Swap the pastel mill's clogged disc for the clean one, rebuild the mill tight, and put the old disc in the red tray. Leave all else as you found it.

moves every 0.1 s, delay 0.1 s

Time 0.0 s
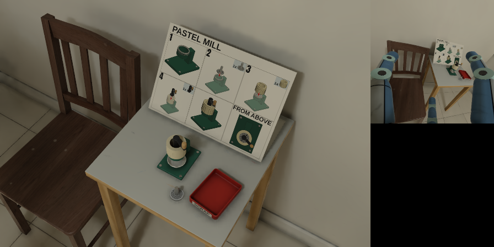C552 R361701408572515568564523427142t500418647i571541647m429541647e352628318

hold
B504499500
B516496500
B530492500
B543489500
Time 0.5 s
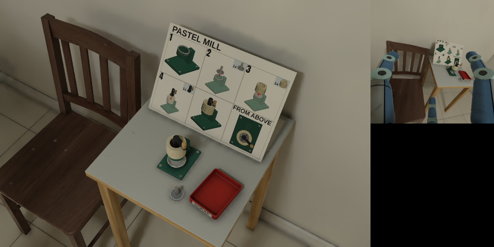C552 R364701410572515568564523427142t500418647i571541647m429541647e354628320

B551487499
B555486499
B553487499
B546489500
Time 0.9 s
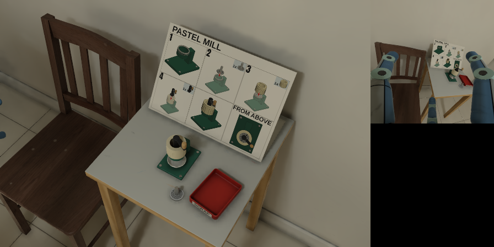C552 R386701421572515568564523427142t500418647i571541647m429541647e374628330

B535491500
B521494500
hold
hold
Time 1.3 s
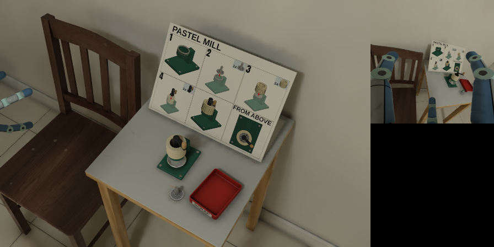C552 R399701428572515568564523427142t500418647i571541647m429541647e388628338

hold
hold
hold
hold
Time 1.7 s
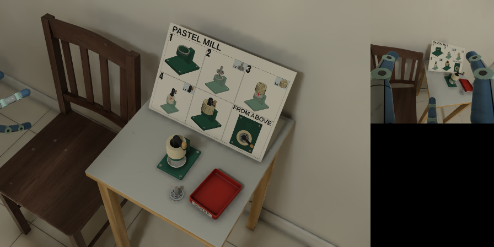C552 R398701427572515568564523427142t500418647i571541647m429541647e388628337

hold
R506501501502505504500t500508500i493496500m507496500
R513503502504511508500t500512500i490494500m510494500
R519505502507516511500t500511500i490494500m510494500
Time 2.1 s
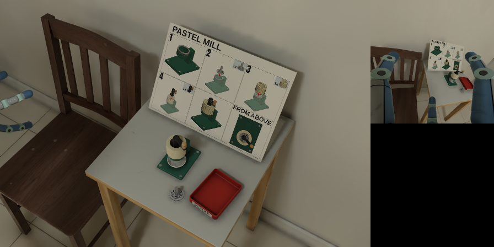C552 R400701428575517564559527424139t500422647i567539647m433539647e388628338

R522505502509519514500t500509499i491495499m509495499
R523506503509521514500t500506500i491495500m509495500
R524506503510522513500t500505500i490495500m510495500
R523505503511522513500t500505500i490494500m510494500
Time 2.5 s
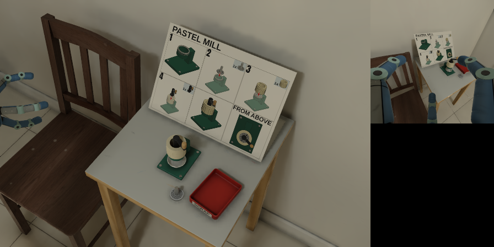C552 R410704428587526543528547416112t500434647i555532647m445532647e386629344

R523505503512522512500t500507500i490494500m510494500
R523505502513522511500t500508500i490494500m510494500
R523505503513522511500t500508500i490494500m510494500
R523505503513523511500t500508500i490494500m510494500
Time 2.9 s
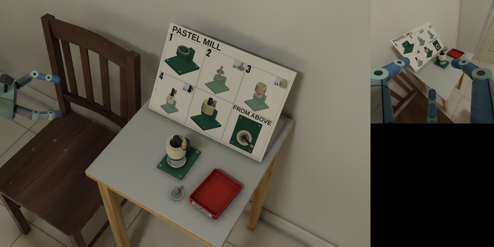C552 R420707429591536519490564424089t500442647i543525647m457525647e385631351

R524505503514524510500t500508500i495497500m505497500
R524505503515524509500t500509500i495498500m505497500
R524505502515524508500t500511500i497498500
R524505502515524508500t500501500i498499500
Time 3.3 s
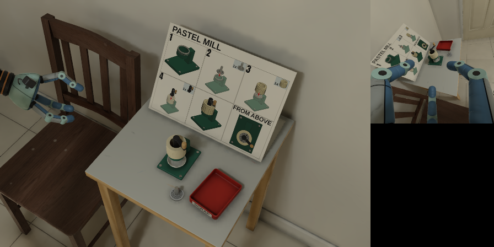C552 R431709429587549495455574450071t500453647i536521647m464521647e386633358

R525505502515524507500t500506499i489493498m511494498
R525505502516525507500t500505500i499499500m501499500
R525505502517526506500t500508499i493496498m507496498
R527505502517526506500t500503500i504502500m496502500
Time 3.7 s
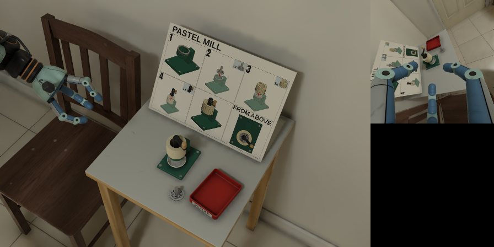C552 R441712429575562476435575490057t500460646i530517646m470517646e390636365

R527505502516526505500
R528506501517527505500i504503501
R528506501517527505500
R529506501517527504500
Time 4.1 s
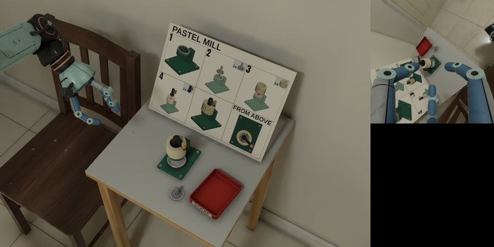C552 R453715430557575466434566536060t500462646i533519646m467519646e396641370

R529506501517528504500
R530506501517529504500
R530507500516528504500
R530507500516528504500
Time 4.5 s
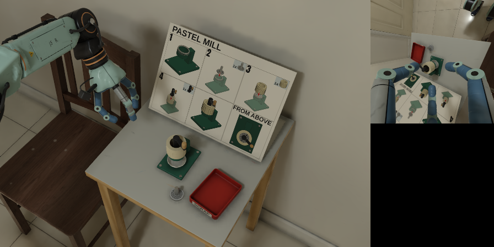C552 R465718431537587466456548575060t500462646i533519647m467519646e404646375

R530507500516528504500
R532507500516529504500
R533508500516529504500
R532508500516528504500
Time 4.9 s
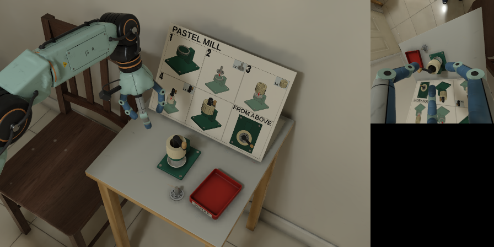C552 R478721431518595476492526596060t500462646i533519647m467519646e414652376

R532508500516528505500
R533509500515528506500
R532511500514527506500
R521515500509518504500
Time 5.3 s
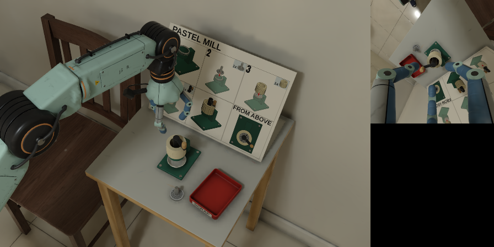C552 R492725432503600494533505594060t500462646i533519647m467519646e426660376

R508518500505507501500
R501512500
hold
R500500500500500500500
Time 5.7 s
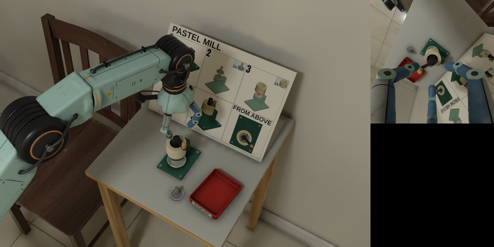C552 R495731432500600500543500590060t500462646i533519647m467519646e430663375

hold
hold
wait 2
R500511499t500511500i490494500m510495500
R499523499
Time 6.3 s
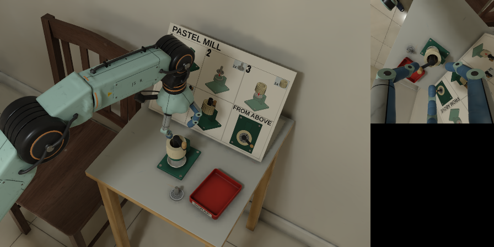C552 R495731432500600500544500590060t500462646i533519647m467519646e430663375

R499529499t500512500i490494500m510495500
R499529500t500512500i489494500m510494500
R500524500t500511500i490494500m509494500
R500518500t500502500i499499499m504497500
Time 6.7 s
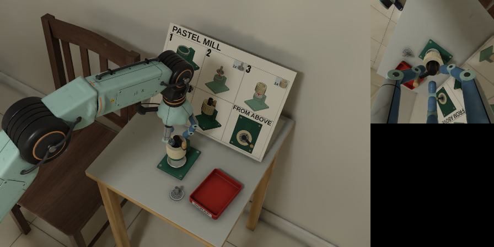C552 R495744432500600500544500590031t500478647i520512647m479512646e431664375

R500510499t500506498i491495496m508495497
Rt500503500i497498500m503498500
R500500500t500506498i492495497m507496497
Rt500512494i485491491m515492491
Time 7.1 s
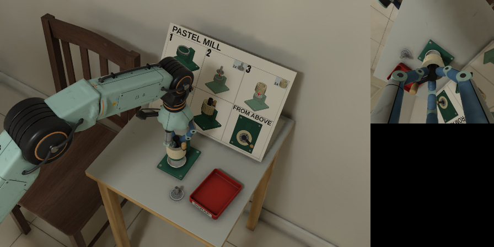C552 R495747432500600500544500590017t500484646i515508646m485508646e432665376

Rt500512493i484491489m516491490
Rt500511495i485492492m515492492
Rt500511495i484492492m516492492
Rt500512494i484491491m517491491
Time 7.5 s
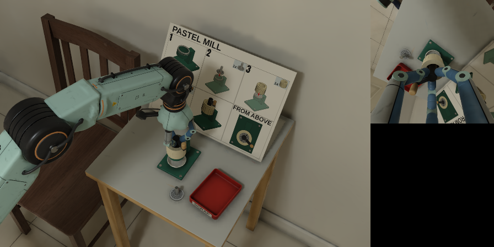C552 R495747432500600500544500590014t500486645i513507645m486507645e432665376

Rt500507497i489494495m511495495
Ri490495495m510495495
Rt500506497i491495495
Ri491495496m509496496
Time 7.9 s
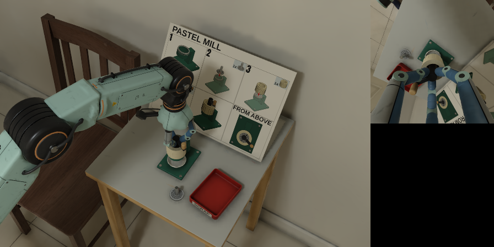C552 R495747432500600500544500590014t500485645i513507645m486507645e432665376

Rt500506498i492496496m508496496
Rt500505498
hold
Ri493496497m507497497
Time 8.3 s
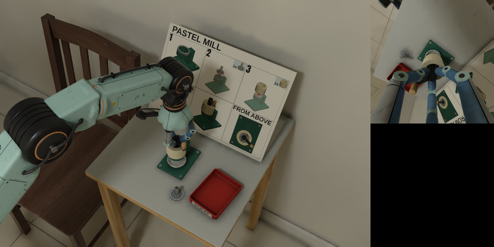C552 R495747432500600500544500590015t500485646i513507645m486507645e432665376

R500499500i493497497
R500493500t500504498m506497497
R500485500
R500480500i494497497
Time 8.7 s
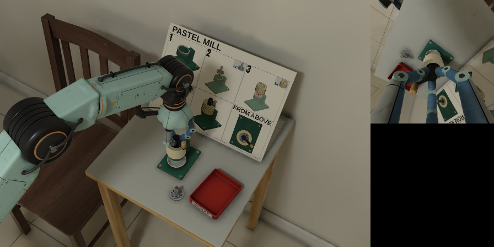C552 R495745432500600500544500590015t500485646i513508646m486507646e431665376

R500478500
R500480500
R500484500
R500491500
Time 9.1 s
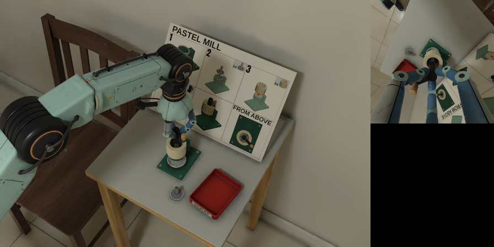C552 R495736432500600500544500590015t500485645i513508646m486507645e430663375

hold
hold
hold
hold
R497494502503504497500
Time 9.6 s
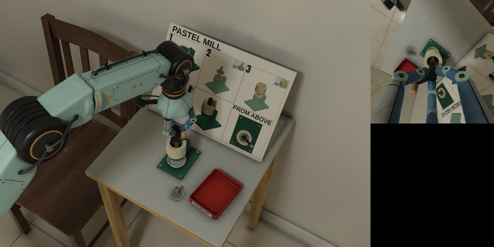C552 R495735432500600500544500590015t500485645i513508646m486507645e430663375

R494489504506509494500
R492486505509512491500
R491487507512514490500
R490492508513515491500t500505498i492496496m508496496
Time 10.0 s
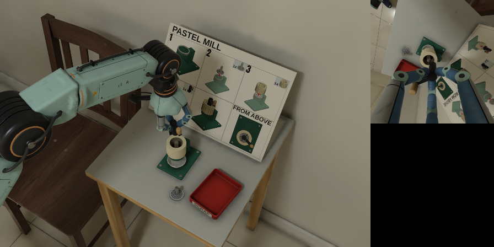C552 R493730434511599510555486582015t500485645i513508646m486507645e425655371

R490498508514515493500t500506497i491496495m509496495
R489504508515516494500t500505498i493496496m508496496
R489508509516517494500t500506498i492496496m509496496
R488512509518518495500t500507497i490495495m511495495
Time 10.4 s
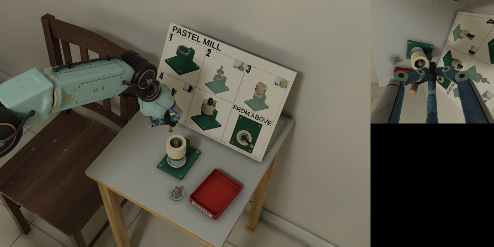C552 R489731438526593526570463561015t500485645i513507645m486507645e415645364

R487516510520518497500t500508496
R487518511521517499500m510495495
R488520511522516500500t500506497
R488523511522516501500
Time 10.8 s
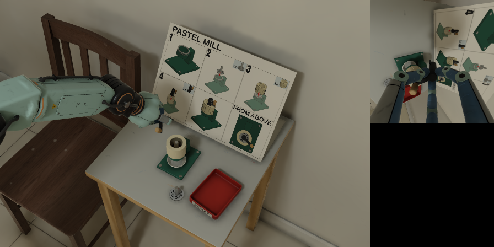C552 R484737443539581543581447526014t500486645i513508645m486507645e410641361

R488527510522515503500
R487533511522514505500
R487539511520513506500
R489544510518511507500
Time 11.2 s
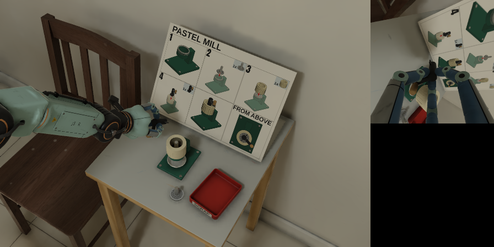C552 R479750448547567558586450489014t500485645i513508645m486507645e412644365

R492545508515509506500
R495537505509505504500
R497526501
R499516500501500500500t500503499i495497498m506497497
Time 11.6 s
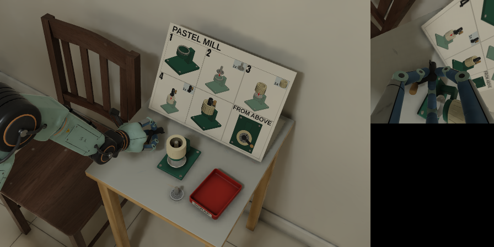C552 R476767451549560563587460471014t500485645i513508645m486507645e418654375

R500509500
R500504500
R500501500t500504498
hold
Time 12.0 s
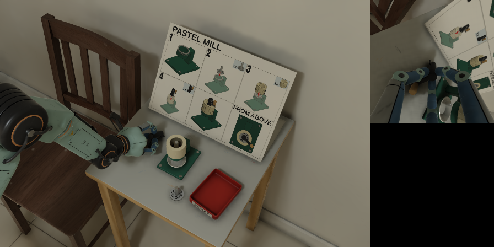C552 R476771451549560564587460471015t500485646i514507646m486507645e420657378

hold
Rt500502499i497499499m503499499
Rt500500501i499500500m501500500
Rt500498500i502501500m498501500
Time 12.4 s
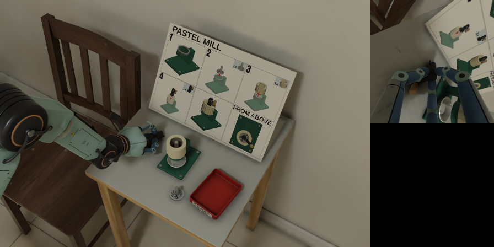C552 R476771451549560564587460471016t500484646i514508646m486508646e420657378

Rt500496500i504502500m496502500
Rt500488500i510506500m490506500
Rt500477500i520512500m480512500
Rt500476501i521512501m480512501
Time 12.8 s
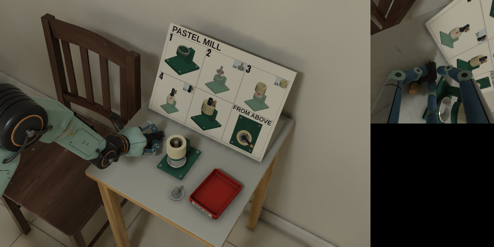C552 R476771451549560564587460471030t500476646i520511646m480511646e420657378

Rt500484500
Rt500493500
Rm497502500
Rt500499500
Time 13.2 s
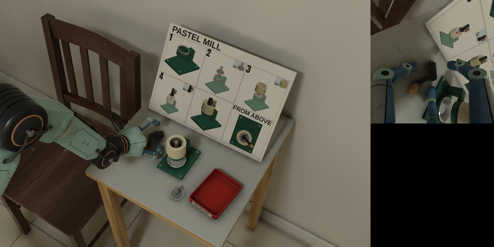C552 R476771451549560564587460471071t500456647i538522647m462521647e420657378

hold
R497496496
R492490489
R492480484501504505500
R497470483503511513500
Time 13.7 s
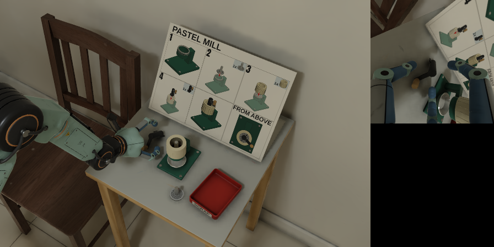C552 R474768448549560563587461471072t500456647i538522647m462522647e419655376

R504466485503518520500
R511470490503523524500
R513477494503522522500
R510486496502516516500
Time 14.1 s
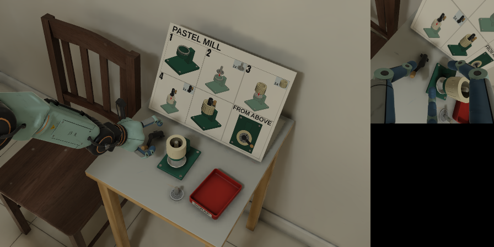C552 R476755442545571554583489445072t500456647i538522647m462522647e412645366

R507492497501511511500
R506494499501509510500
R506494498500510509500
R508493496500513510500
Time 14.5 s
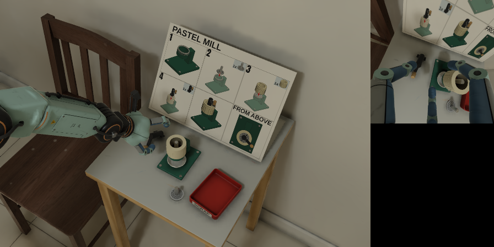C552 R479751441541578547572504431072t500456647i538522647m462522647e411643364

R511490495500520515500
R514488494499526520500
R515488494498528521500
R515488495498529520500
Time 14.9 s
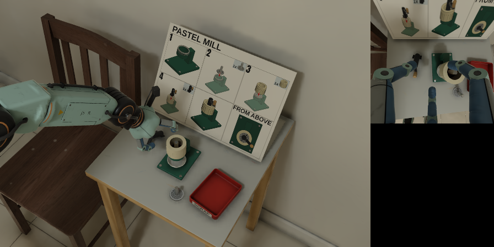C552 R483747438533588535544518412072t500456647i538522647m462522647e413644364

R514490495497530519500
R514492494496530517500
R514494494495530515500
R513497495494529514500
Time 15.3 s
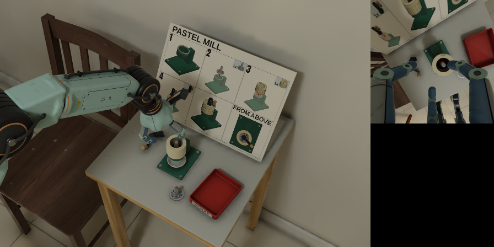C552 R489743435519596518495519402072t500456647i538522647m462522647e418649367

R512501495493527513500
R511507495493525512500
R510517496494521510500
R508524497495516507500
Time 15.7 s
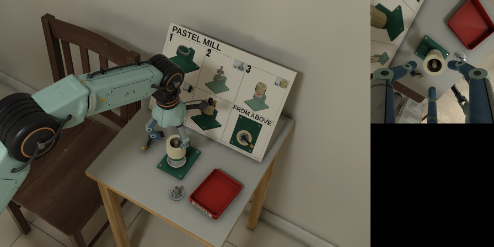C552 R494744433504600503454505411072t500456647i538522647m462522647e427659373

R504525499497508503500
R500520500
R499511500
hold
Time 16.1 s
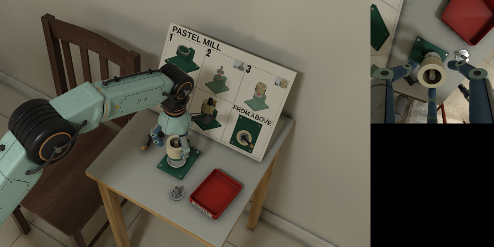C552 R495754432500600499445499417072t500456647i538522647m462522647e433668377

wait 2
Rt500505500i495498500m504498500
hold
Rt500505500i495498500m504498500
Rt500505500i495497500m504497500
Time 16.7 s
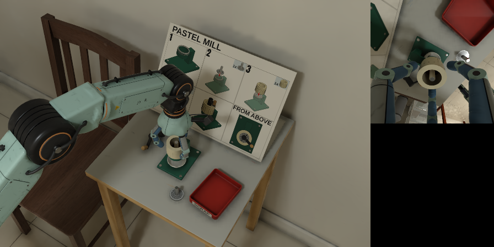C552 R495754432500600499445500416066t500459647i536521647m464521647e433668377

Rt500505500i495497500m504497500
Rt500505500i495497500m505497500
Rt500501500i495497500m505498500
Ri495497500m505498500
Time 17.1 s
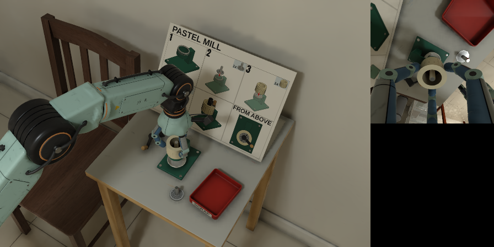C552 R495754432500600500445500416056t500464647i530518647m468518647e433668377

Rt500499500i499499500m505498500
Rt500504499i496498498m503498499
Rt500514496i484491494m514492495
Rt500523492i473485487m524486488
R500500500500493500500t500526490i469482483m529483484
